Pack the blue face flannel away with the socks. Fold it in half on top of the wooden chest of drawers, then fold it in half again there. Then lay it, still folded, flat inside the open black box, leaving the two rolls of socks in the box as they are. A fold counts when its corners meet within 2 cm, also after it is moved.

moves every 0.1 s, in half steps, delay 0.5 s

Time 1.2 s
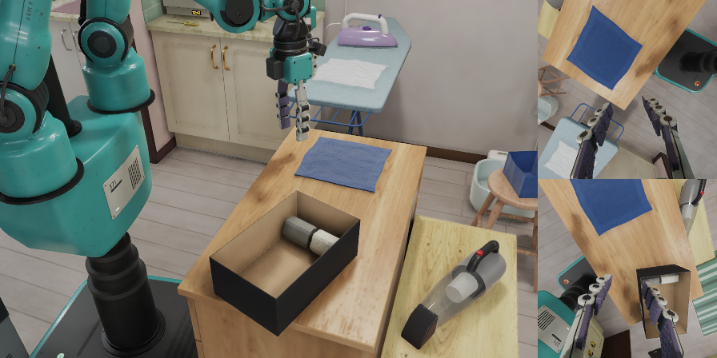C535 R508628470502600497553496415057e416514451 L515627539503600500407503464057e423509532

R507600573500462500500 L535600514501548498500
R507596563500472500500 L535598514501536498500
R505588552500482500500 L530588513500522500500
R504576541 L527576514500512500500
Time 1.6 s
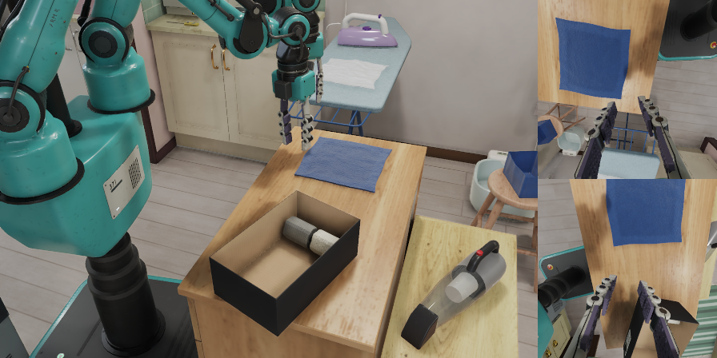C535 R510645487504600497579495439041e427522459 L521645542504600498401504509041e440516534

R500554526501496498500 L518552509
R499528512 L509528505
R498508503
L498498499501500498500
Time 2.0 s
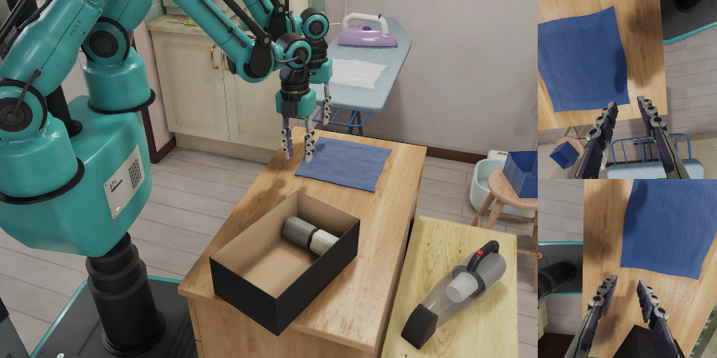C535 R512663499504600498591495458038e438533468 L527663544505600498407505536038e455527537

hold
hold
hold
hold
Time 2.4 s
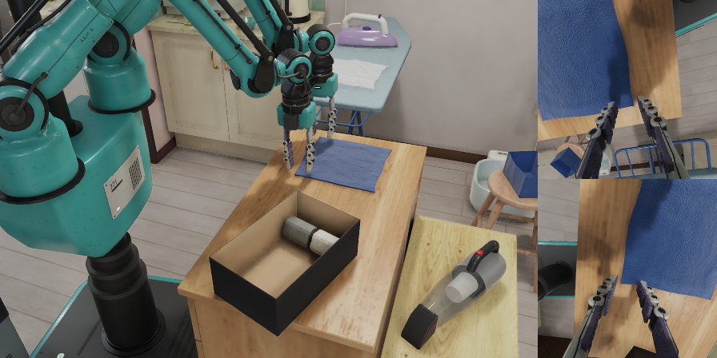C535 R512672504505600498592495460038e443541473 L531672546504600497408505539038e464535539

R498494499 L497494498
R497492498 L497492498
hold
hold
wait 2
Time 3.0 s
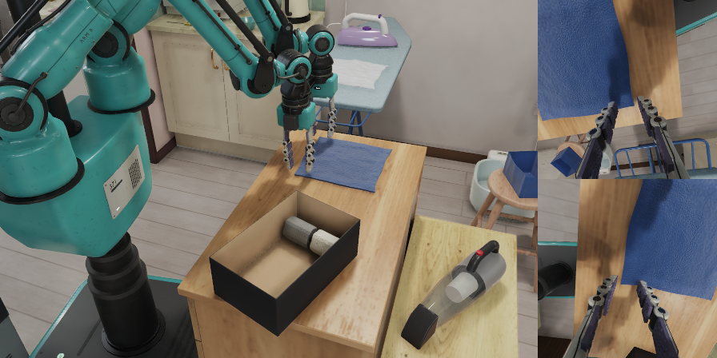C535 R512672504505600498592495460038e443541473 L531672546505600498408505539038e464535539

R498500499 L498498499
R500504497 L498502499
R501508496 L500506500
R501510496 L500508500
R502510497 L500508500
R501510498 L499510502
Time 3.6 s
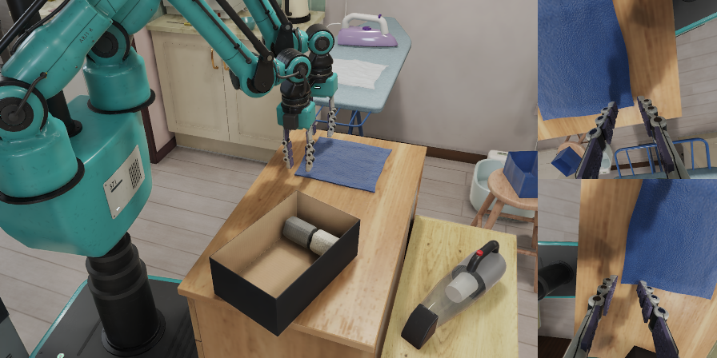C535 R512671504505600498592495460038e442541473 L530671546505600498408505539038e463535539

R498510499 L499510502
R498510499 L498510499
R498510499 L498510499
R498510499 L498510499
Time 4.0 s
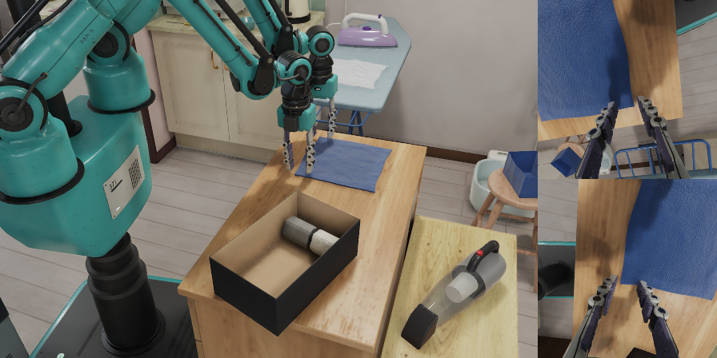C535 R513672503505600498592495460038e443542473 L531672546505600498408505539038e464536539

R498512499 L498510499
R498512499 L498510499
R498496499 L498496499
hold
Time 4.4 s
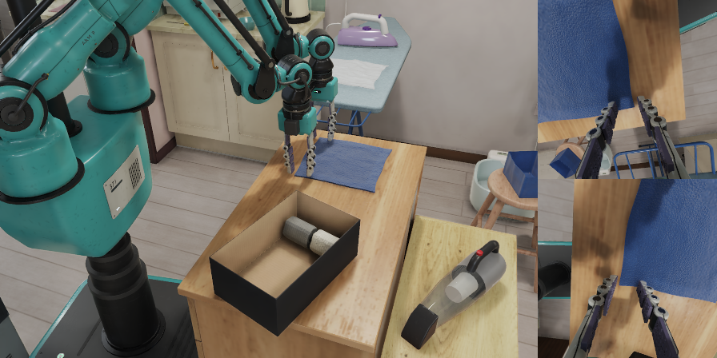C535 R513675503505600498592495460038e444543474 L531675546505600498408505539038e466537539

hold
hold
hold
hold
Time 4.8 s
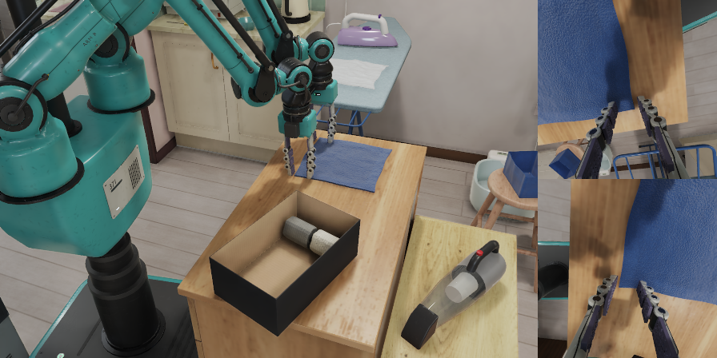C535 R513677503505600498592495460038e445544474 L531676546505600498408505539038e467539539

R498502499 L498502499
R498506499500498500487 L498504499500500500487
R500506497 L501504498
R504504495499500502474 L505504496500500500474
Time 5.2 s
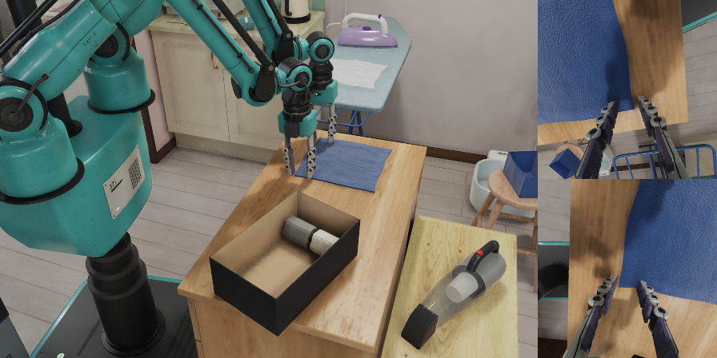C535 R513676503505600498592495460038e445544474 L531676546505600498408505539038e467539539

R506506495 L508504496
R509506495499500502494 L509504495502500501494
R509506495500500500494 L512506494502500501493
R509506495 L509504495
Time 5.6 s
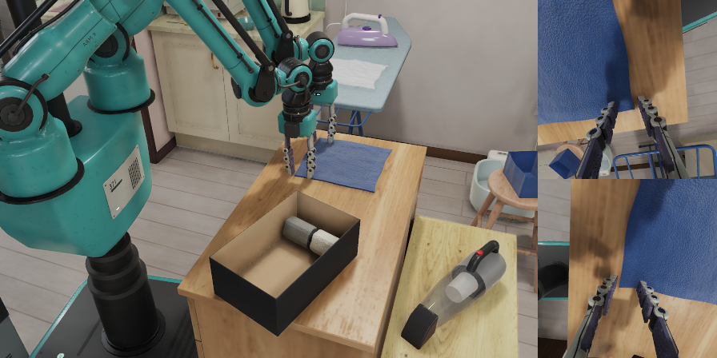C535 R513677503505600498592495461038e445544474 L531676546505600498408506539038e467539539

L508506496500500500495
hold
hold
hold
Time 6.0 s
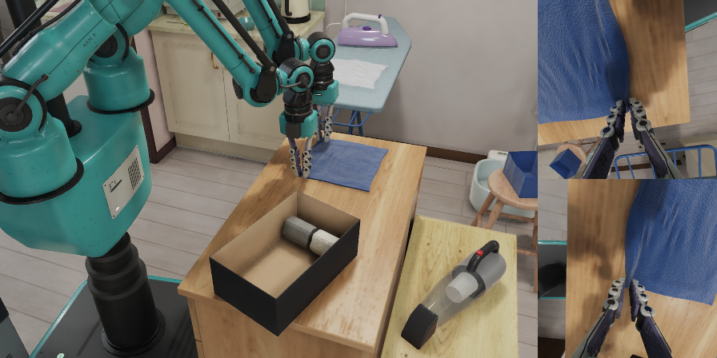C535 R514677503505600498592494461004e446545474 L532677546505600498408506539004e467539539

hold
hold
R492496497500500503500 L494496498502502501500
R482490497501500506500 L484490498502502504500
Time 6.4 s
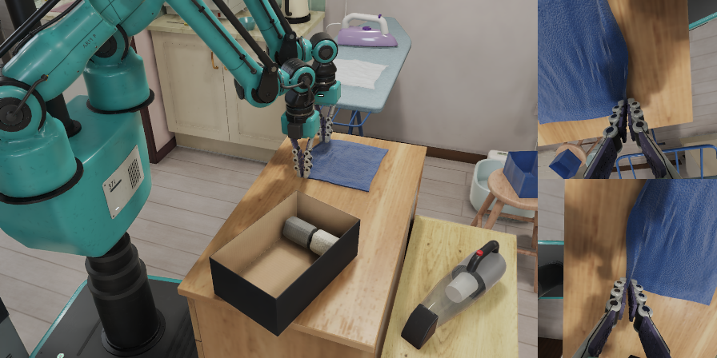C535 R515677502505600498592495461004e446546474 L533677545504600498408505539002e468540539

R471488495503500510500 L474486498504502505500
R465488496503500510500 L468486498504500508500
R472490496 L474488498
L486494499
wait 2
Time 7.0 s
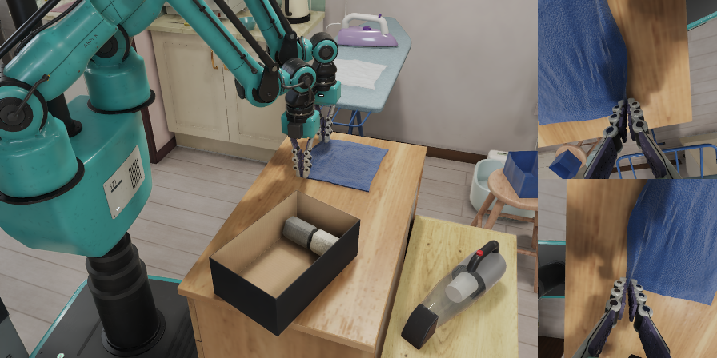C535 R514676502503600498592496461004e446545473 L532676545503600498408504540002e467539538

hold
hold
R506480492500502500500 L507478490501502498500
R518464483500504500500 L522460481
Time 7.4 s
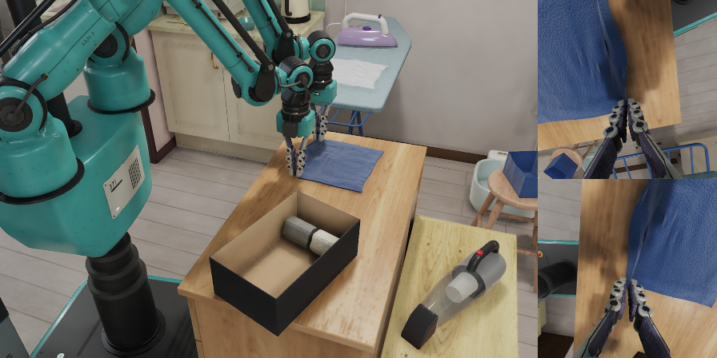C535 R510675502500600500592500461004e445543473 L528675545500600500408500540002e466538538

R533442470501506498500 L540436468502506501500
R549432459501508498500 L556424457502506501500
R567436453 L573428448500506500500
R581450451500506500500 L587444446
R587474453 L596472445
